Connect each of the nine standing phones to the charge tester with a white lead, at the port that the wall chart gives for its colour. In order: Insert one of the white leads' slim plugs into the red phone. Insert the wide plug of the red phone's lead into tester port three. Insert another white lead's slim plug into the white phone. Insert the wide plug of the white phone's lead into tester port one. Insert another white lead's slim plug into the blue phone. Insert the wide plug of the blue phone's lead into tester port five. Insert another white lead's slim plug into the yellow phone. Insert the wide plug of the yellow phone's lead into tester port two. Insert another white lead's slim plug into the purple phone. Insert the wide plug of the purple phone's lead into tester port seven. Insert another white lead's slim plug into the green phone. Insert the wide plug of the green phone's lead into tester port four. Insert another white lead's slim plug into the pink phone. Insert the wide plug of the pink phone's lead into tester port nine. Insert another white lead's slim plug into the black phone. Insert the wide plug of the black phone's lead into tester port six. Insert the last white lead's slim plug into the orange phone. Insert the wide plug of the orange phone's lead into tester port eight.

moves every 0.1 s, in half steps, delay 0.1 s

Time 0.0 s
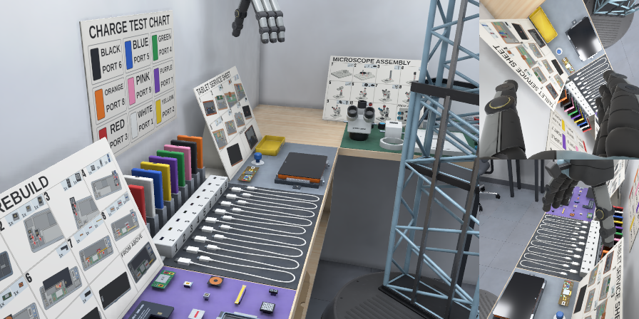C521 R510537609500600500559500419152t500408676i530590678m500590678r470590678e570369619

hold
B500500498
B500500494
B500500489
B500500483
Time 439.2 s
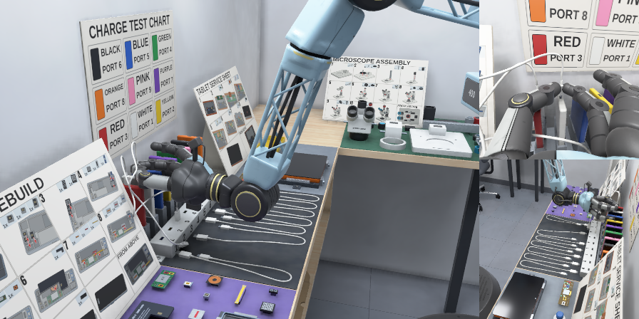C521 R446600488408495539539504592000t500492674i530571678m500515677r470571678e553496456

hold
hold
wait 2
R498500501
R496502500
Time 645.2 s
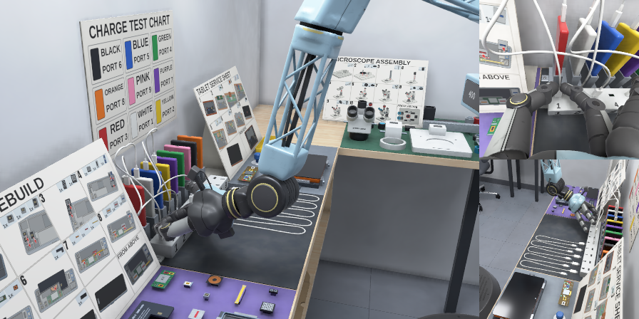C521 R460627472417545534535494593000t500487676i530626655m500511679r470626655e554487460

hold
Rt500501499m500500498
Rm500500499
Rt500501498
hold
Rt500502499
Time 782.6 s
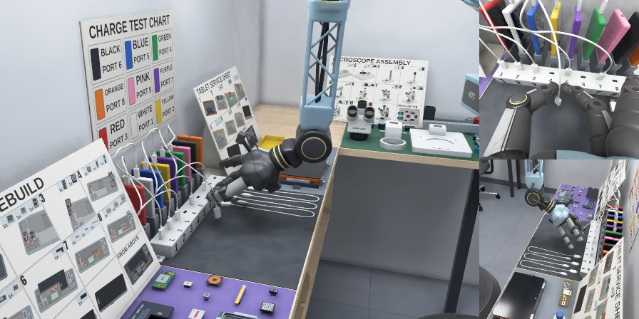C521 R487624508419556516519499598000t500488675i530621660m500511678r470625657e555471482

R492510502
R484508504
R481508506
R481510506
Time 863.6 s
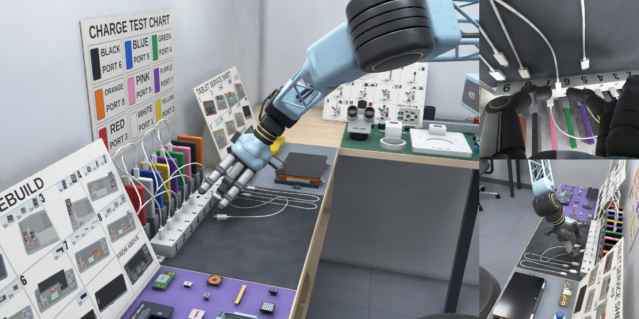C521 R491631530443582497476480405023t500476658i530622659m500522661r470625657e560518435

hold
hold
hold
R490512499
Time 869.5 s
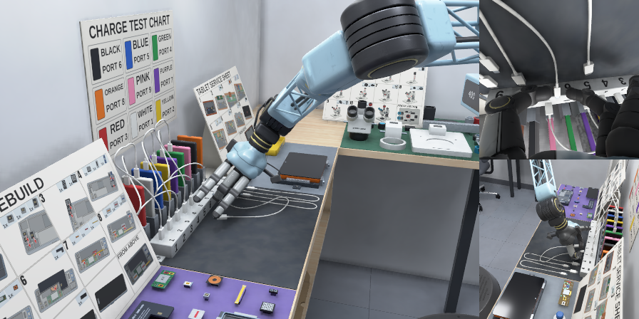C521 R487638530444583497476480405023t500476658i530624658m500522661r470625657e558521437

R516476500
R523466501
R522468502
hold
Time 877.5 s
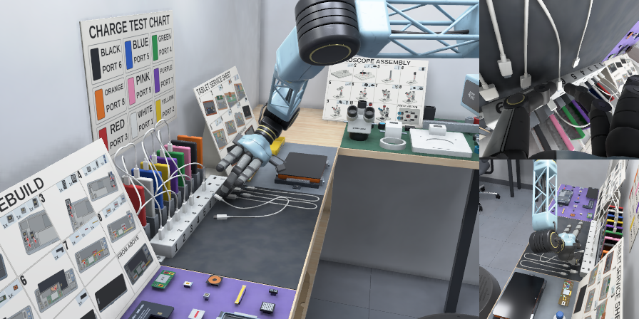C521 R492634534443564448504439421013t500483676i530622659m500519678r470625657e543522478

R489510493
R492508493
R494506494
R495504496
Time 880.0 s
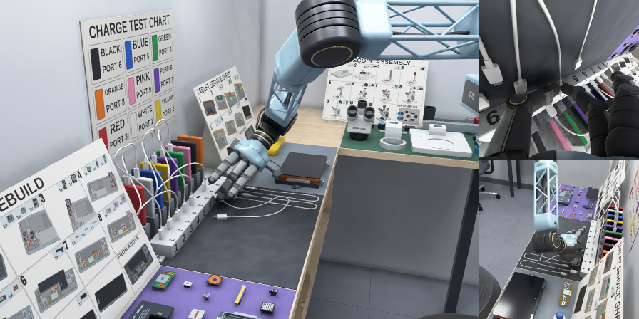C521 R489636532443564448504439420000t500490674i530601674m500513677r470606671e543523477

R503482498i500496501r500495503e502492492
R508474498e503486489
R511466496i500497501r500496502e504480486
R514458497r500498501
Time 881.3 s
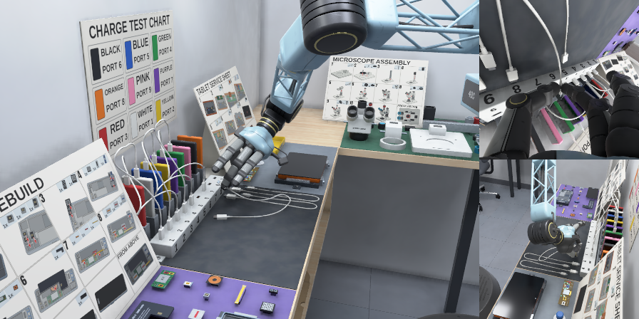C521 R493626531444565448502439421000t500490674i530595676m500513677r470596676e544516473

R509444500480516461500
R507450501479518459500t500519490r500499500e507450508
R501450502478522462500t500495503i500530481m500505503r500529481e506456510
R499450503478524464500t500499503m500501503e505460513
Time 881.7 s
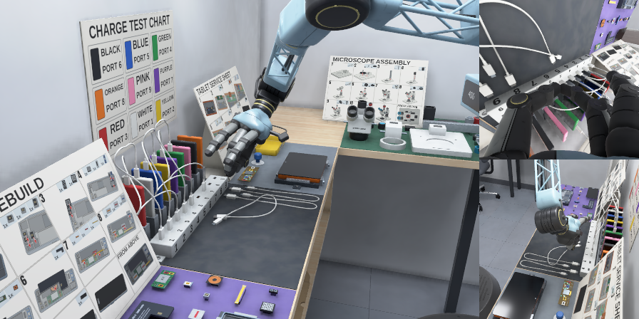C521 R495615531456571445473431432000t500492673i530595676m500509675r470595676e545505474

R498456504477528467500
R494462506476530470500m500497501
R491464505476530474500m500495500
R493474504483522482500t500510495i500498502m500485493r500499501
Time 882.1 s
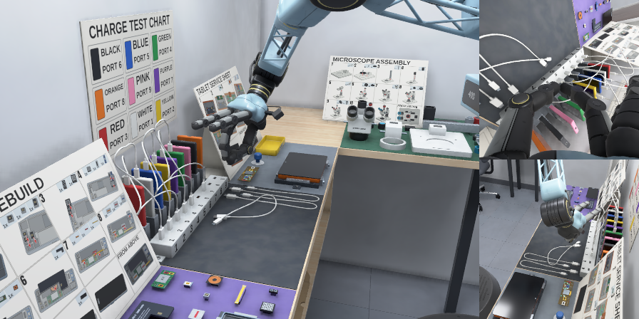C521 R494606532460571441445431454000t500490676i530624657m500511678r470624658e546496477

R498490501492510493500t500516493i500493506m500478489r500493506
R500500500497502499500t500510496m500487494r500491508
Rt500503499i500492506m500496498r500491507
Rt500502499i500492506m500497499r500492506
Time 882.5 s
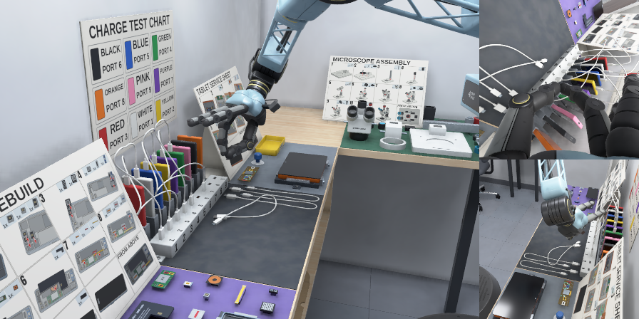C521 R493604532460569440438432462000t500491676i530618662m500509678r470617663e547493480

R502502499504496500500t500501499i500495504m500498499r500498501
R504506495514486501500t500496499i500502499m500502499r500505496
R507508492523476503500t500490500i500509493m500508500r500510492
R508510491525472504500t500488500i500509493m500510500
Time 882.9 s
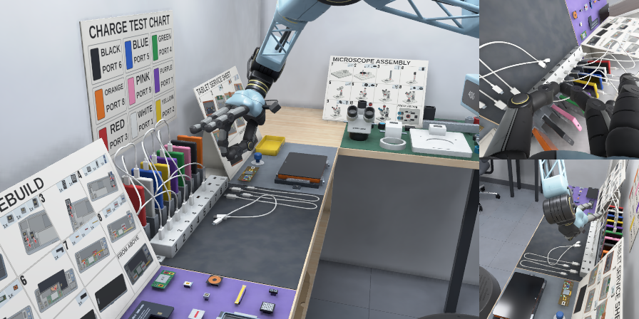C521 R494605532464573442441434453000t500489675i530615665m500511678r470610669e547494478

R508512493525472504500r500509493
R508514493524472505500t500495500i500505496m500504500r500506495
R508512491522472506500m500501500r500506495e506524458
R510514490522472506500r500505496
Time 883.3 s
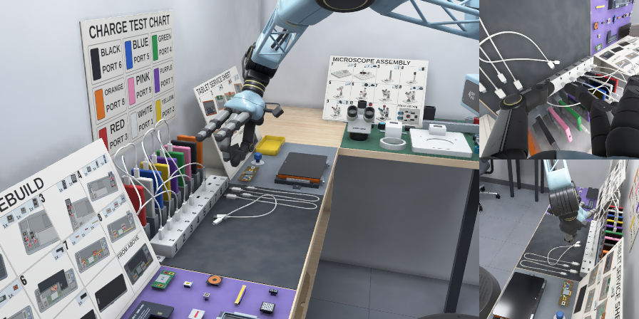C521 R496608530472582449456442431018t500479676i530623658m500520678r470615665e548497470

R509516492523472508500i500502498
R509516492521470509500t500501500m500499500r500505496
R508516491518470508500r500505496
R508518491517470509500r500505496
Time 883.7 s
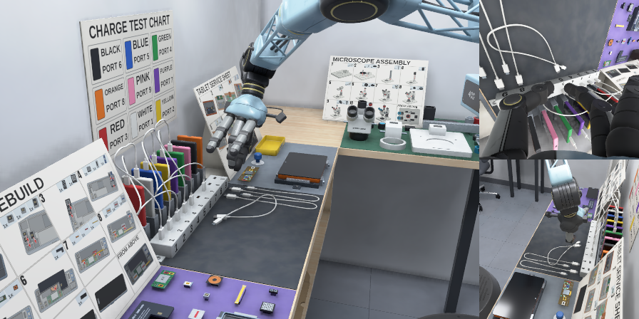C521 R498611528477587457476452415017t500479676i530623659m500519678r470619662e550501461

R508520491516470512500r500505495
R508520491516470512500e510524465
R508522491514470513500e507530468
R507524489512470514500
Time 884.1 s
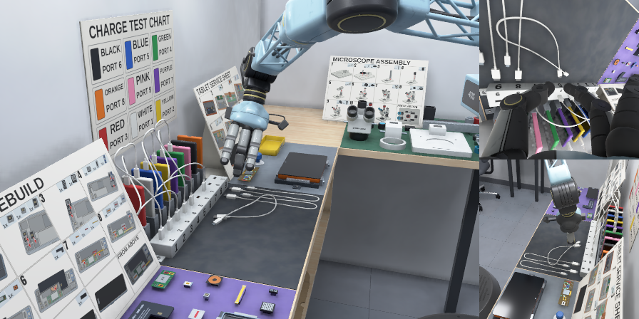C521 R500616526479590463501462408016t500479676i530623659m500519678r470624658e552505454

R508524491513470515500
R508524489513468515500
R506524490512470516500
R502526492512470516500
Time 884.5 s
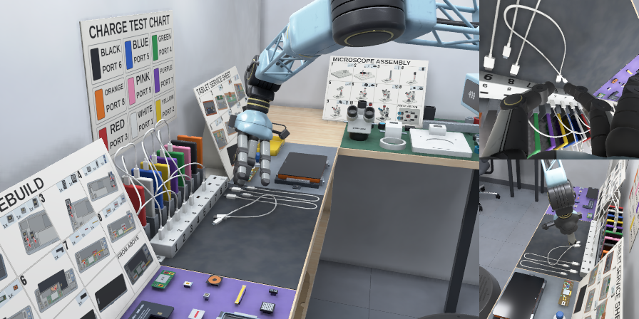C521 R501621524477591466526472408016t500479676i530623659m500519678r470625657e553510449

R502524492512470516500
R501524490513470515500e510534474
R500524491514470513500
R498524492514470513500
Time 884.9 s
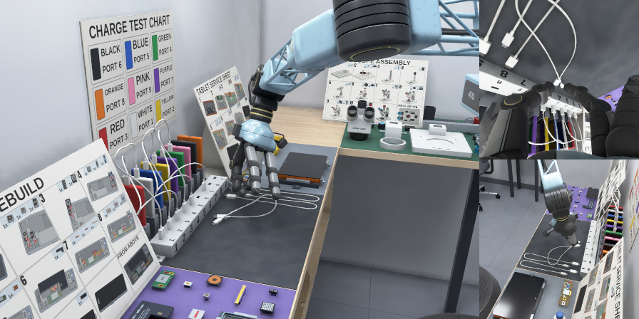C521 R502626522473591469549485414016t500479676i530623659m500519678r470625657e555516445

R496522493513468511500
R496522493515468510500
R496516493513474507500
R498508497508488502500
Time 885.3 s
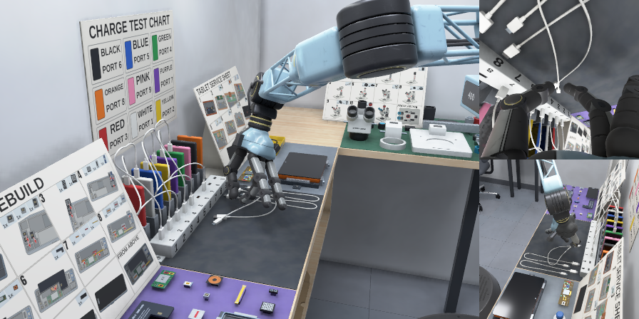C521 R501631521473592472569498427016t500479676i530623659m500519678r470625657e556523440

hold
hold
hold
hold
R495514496e501516497
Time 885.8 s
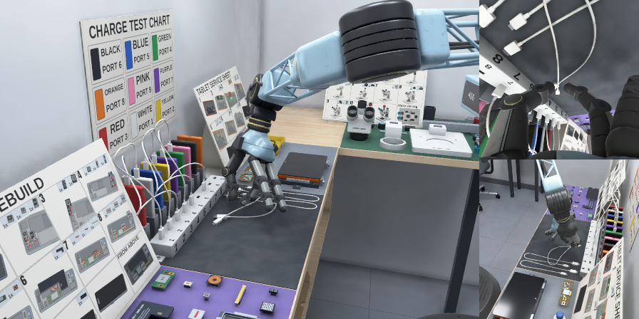C521 R501632521474593474571500429016t500479676i530623659m500519678r470625657e557525439

R490528494
R492532493
R494524494
R495516496
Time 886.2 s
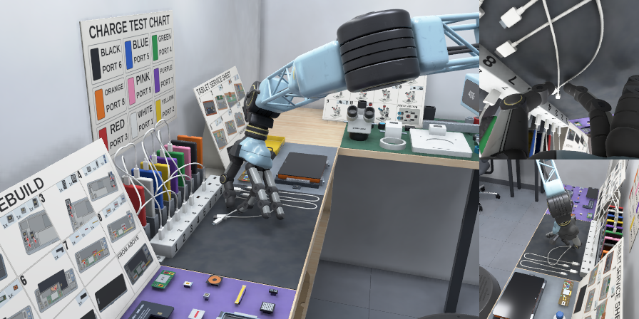C521 R499637519474593474571500429016t500479676i530623659m500519678r470625657e557528439

R496510498
hold
hold
hold
Rt500510499m500491499
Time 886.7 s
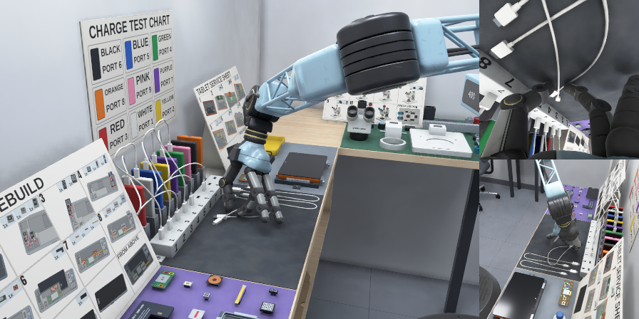C521 R499639519474593474571500429016t500479676i530623659m500519678r470625657e557529439

hold
Rm500491499
hold
hold
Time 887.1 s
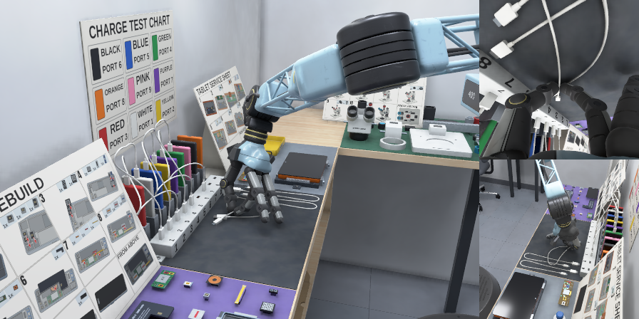C521 R499639519474593474571500429000t500488675i530623659m500511677r470625657e557529439

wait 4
R500496500
R500490500
R503480501
R506472503
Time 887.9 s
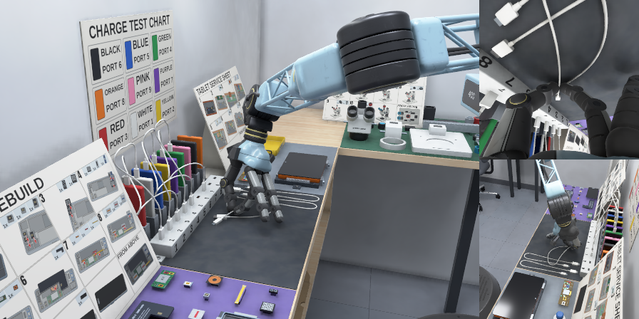C521 R499638519474593474571500429000t500488675i530623659m500510678r470625657e557529439

R512464509e502484496
R518462511
R513476507
hold
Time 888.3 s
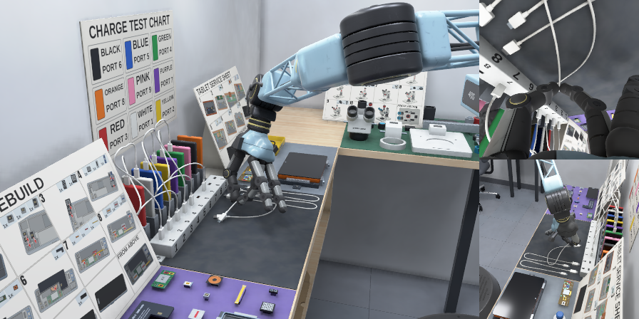C521 R501631520474593474571500429000t500488675i530623659m500510678r470625657e558525438

hold
hold
hold
hold
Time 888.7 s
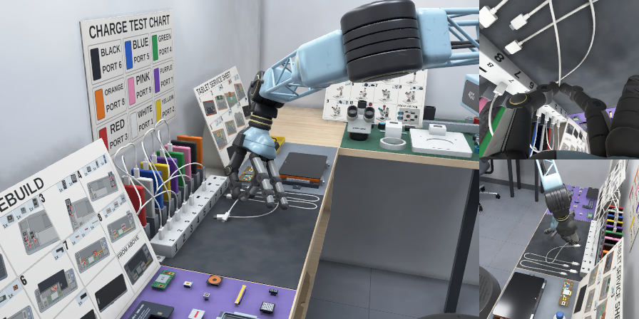C521 R501630521474593474571500429000t500488675i530623659m500510678r470625657e558524438

R506486503492500507500
R512474505487502514500
R515474510487510514500
R517484509490520510500
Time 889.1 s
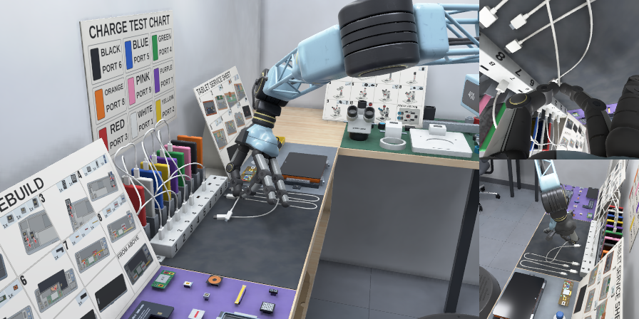C521 R503627521469590470570500429000t500488675i530623659m500510678r470625657e557521440

R518490508492524509500
R518490508493526508500e504486495
R517494509496528505500
R514498508499532503500
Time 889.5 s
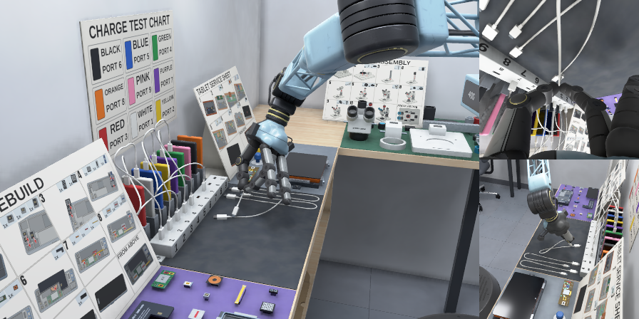C521 R506624523457585470557500418000t500488675i530623659m500510678r470625657e556516441

R514498508500534500500
R516498507500534500500
R513500507500534500500
R513500507500534500500
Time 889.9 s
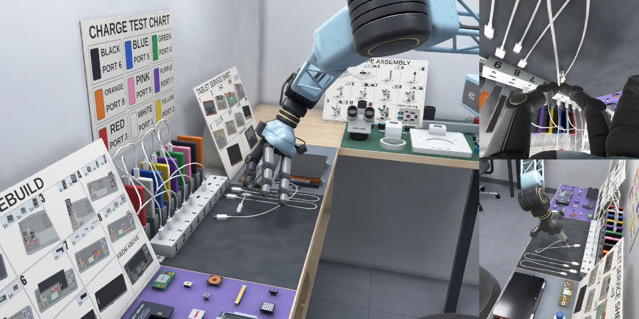C521 R509624525451585481536500407000t500488675i530623659m500510678r470625657e559512437

R511502507502530499500e517490474
R509504504502526496500e519496473
R507506501502524496500
R508506502501524497500
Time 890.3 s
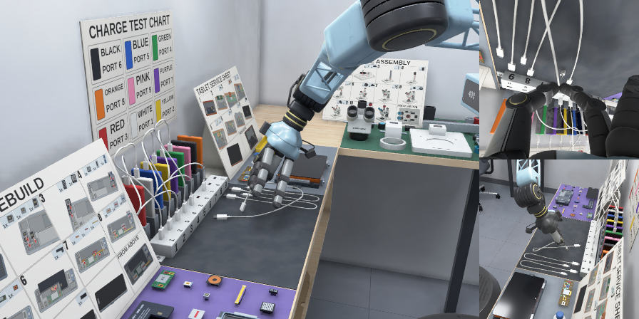C521 R511624527448585493514500401000t500488675i530623659m500510678r470625657e563509432

R506504503501524497500
R505504504501524497500
R504504502501516497500
hold
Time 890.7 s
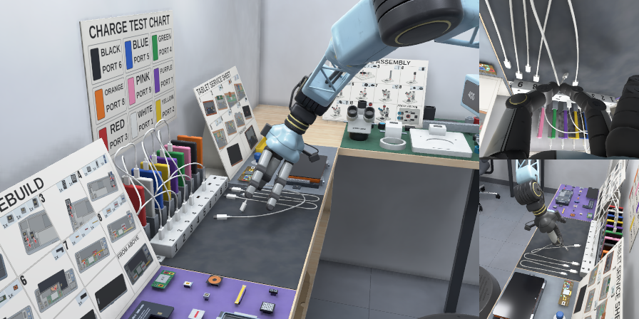C521 R513625527449586502496500400000t500488675i530623659m500510678r470625657e566506429

R500500500
hold
hold
hold
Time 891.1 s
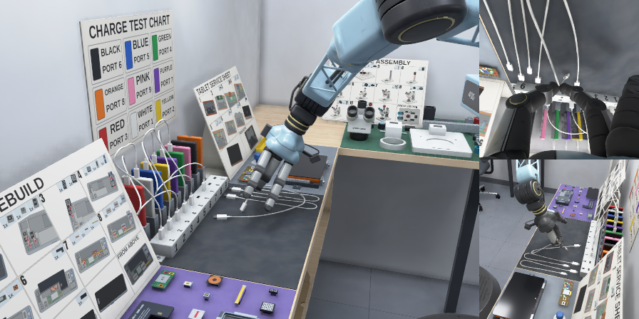C521 R513626528450587503493500400000t500488675i530623659m500510678r470625657e566506428

hold
R497494506
R492488514
R484492525
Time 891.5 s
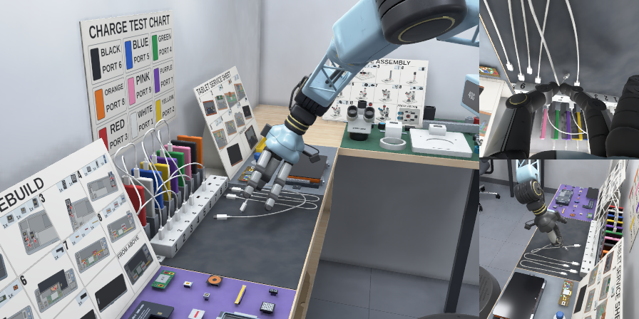C521 R513625528450587503493500400000t500488675i530623659m500510678r470625657e566506429

R481500531e480512525
R486508524
R497516506
R515522482500500496500
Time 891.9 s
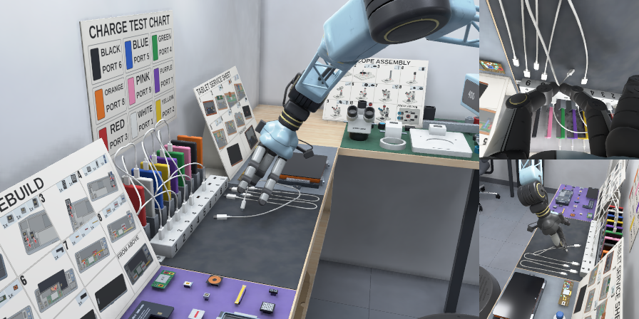C521 R509625533450587503493500400000t500488675i530623659m500510678r470625657e563507433

R528526468500500488500
R531530469499500482500
R527536478499500478500
R519536489499500478500e498506501
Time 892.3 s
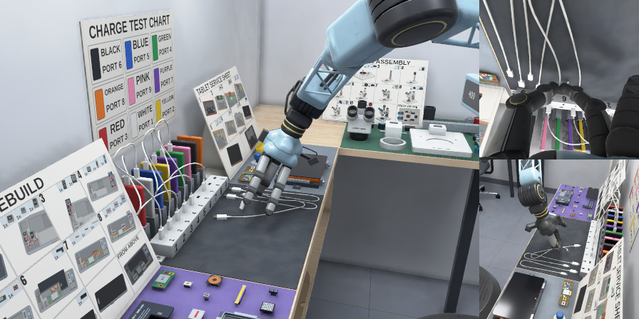C521 R514631528457590503493500400000t500488675i530623659m500510678r470625657e564507430

R514532492498500480500
R509522495498500485500
R503514498499500489500
hold
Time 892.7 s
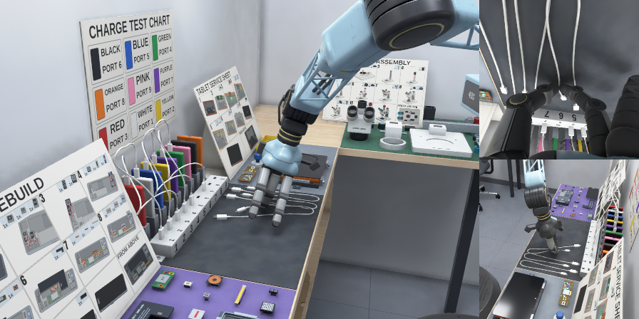C521 R517638526470595502493500400000t500488675i530623659m500510678r470625657e563508431

R500502500501500497500
hold
hold
hold
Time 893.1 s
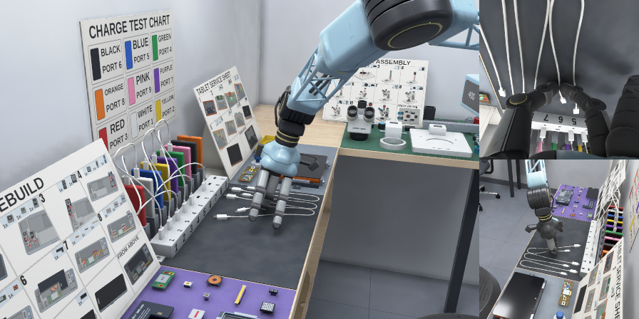C521 R518639526472596502494500400000t500488675i530623659m500510678r470625657e563508432

Rt500495501m500507501
hold
hold
Rm500502500
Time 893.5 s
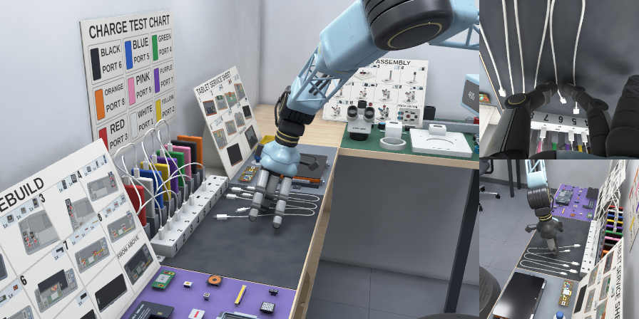C521 R518639526472596502494500400007t500485676i530623659m500515678r470625657e563508432

hold
hold
hold
hold
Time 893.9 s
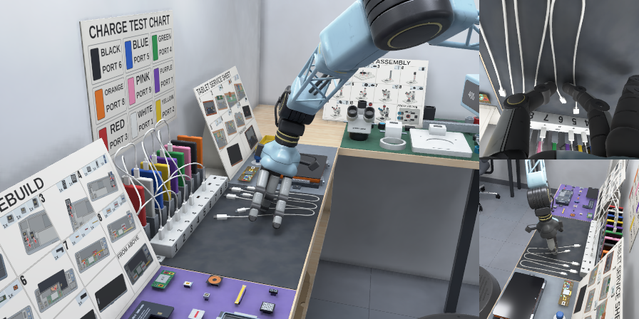C521 R518639526472596502494500400010t500483676i530623659m500516678r470625657e563508432

hold
R500490500
R500480500
R491470500
R480466502
R463466503e499476510
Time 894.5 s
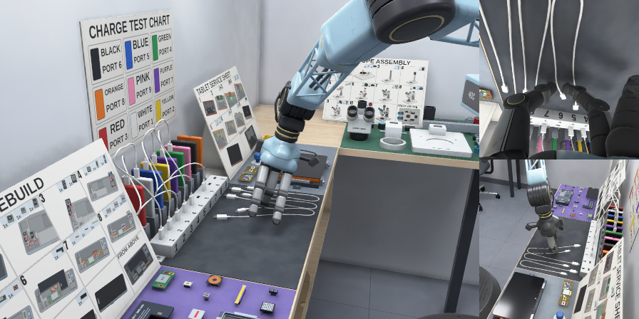C521 R517635526472596502494500400010t500483676i530623659m500516678r470625657e564505432

R453468502e497484511
R466482501e498492505
R488494500e499498503
hold
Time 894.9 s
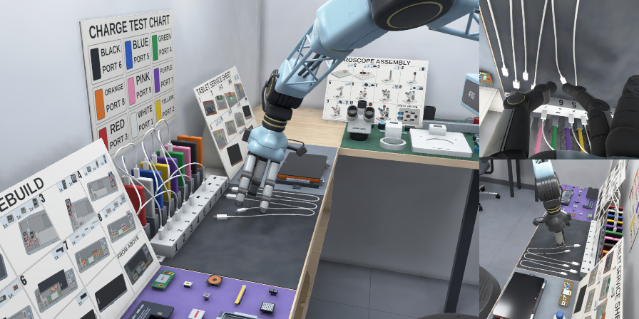C521 R509629526473596502494500400010t500483676i530623659m500516678r470625657e564501433

hold
hold
Rm500501500
Rt500489504m500511503
Rt500467508m500535507
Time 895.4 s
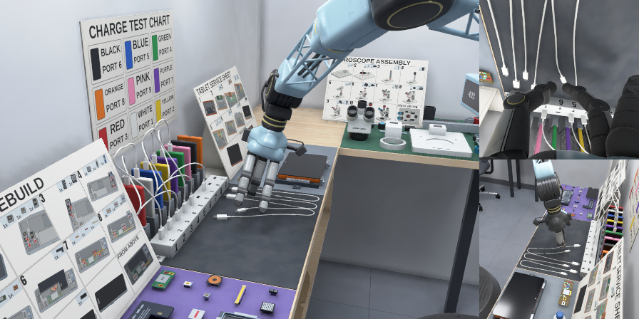C521 R509629526472596502494500400010t500483676i530623659m500517678r470625657e564501433

Rt500443505m500555504
Rt500434497m500557498
Rt500452493m500544493
Rt500473493
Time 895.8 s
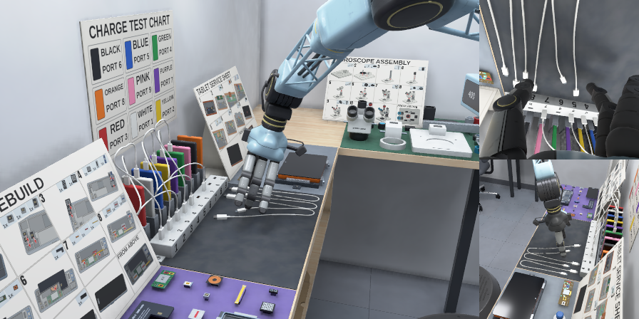C521 R509629526472596502494500400123t500427683i530623659m500573683r470625657e564501433

Rt500486495
Rt500492497
Rt500498498i500502498m500499499
R498500501499498498500t500504500m500495500
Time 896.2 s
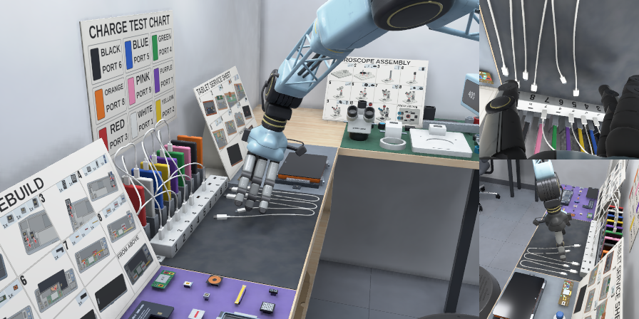C521 R509629526472596502494500400152t500408676i530623659m500590678r470625657e564501433

R497502499499496498500t500508500m500492500
R497502499499494498500t500510500m500491500
R497502499500494496500t500510499m500490499
R497502499500494496500t500509499m500490499
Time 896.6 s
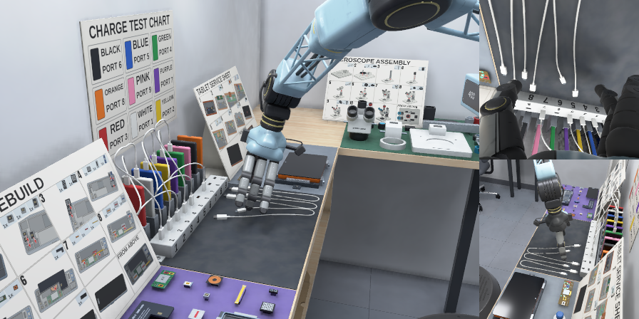C521 R509629526474597501497500400139t500417677i530622659m500580678r470625657e563501434

R497504499501494497500t500507499m500489500
R497502499501494497500t500506499m500489500
R497502499498494497500t500506500m500489500
R497502499498496497500t500507500m500489500
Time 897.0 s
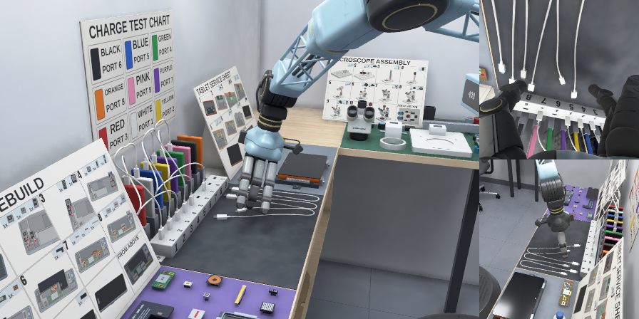C521 R508629526476597500501500400117t500426676i530622659m500567678r470625657e562502435

R497502499501496497500t500508500m500489500
R497502499501494497500t500509500m500488500
R497504499498494497500t500509500m500488500
R498504501498494497500t500509500m500488495
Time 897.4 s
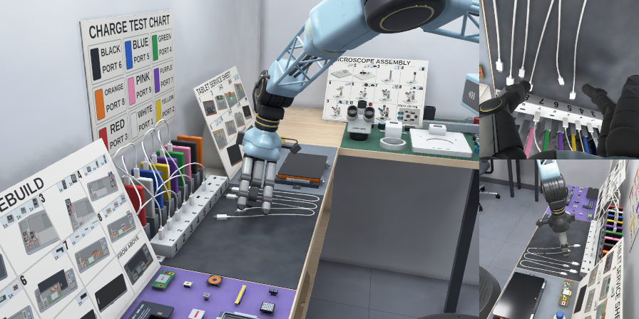C521 R507630526479598499505500400096t500434676i530622659m500553678r470625657e562502436

R497502499501494497500t500509500m500488490
R497500499501494497500t500509500m500489485
R497502499500494496500t500510500m500490487
R496502500498494497500t500510499m500490492
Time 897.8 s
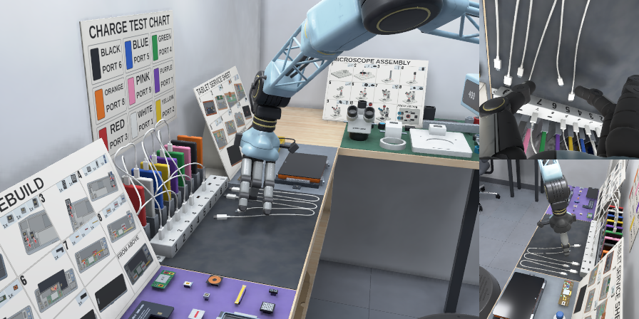C521 R507631525481598498510499400070t500443676i530622659m500537666r470625657e561503437

R497502499499494498500t500510495m500490497
R497502499501494497500t500511490m500490499
R497502499501496497500t500511485m500494499
R497502499499498498500t500510486m500494500
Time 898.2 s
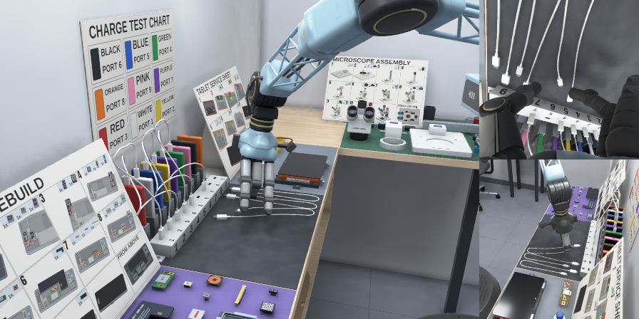C521 R506631525484599497514499401045t500457670i530622659m500526660r470625657e560504438

Rt500510491m500496500
Rt500508496
Rt500507499
Rt500506500
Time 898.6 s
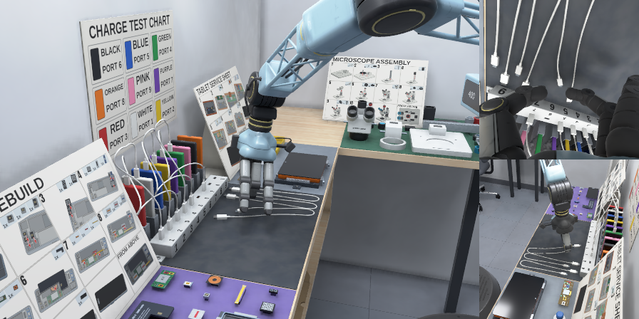C521 R506631525484599496515498401029t500468657i530622659m500521660r470625657e560504438

R500502500500498500500t500506501e502508495
R497504499501494497500t500505500
R496508498499490494500t500499500
R495510498499490494500t500501499i500501499m500496498r500498502
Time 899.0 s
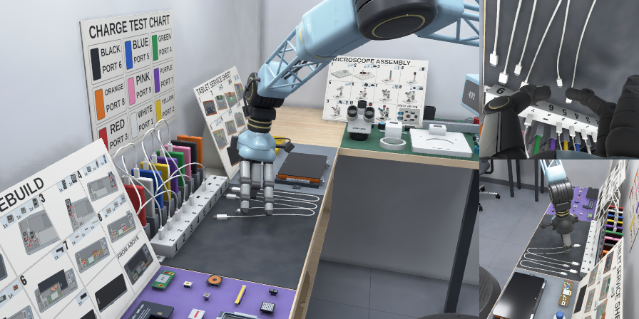C521 R506632525486599496518498402023t500474658i530622659m500521660r470625657e560505438

R496510500500490496500t500501500i500502498m500500499r500500501
R495510498500490496500t500501500m500499500
R495510498500492496500t500503500i500504496m500502501
R495510498499492494500t500502500
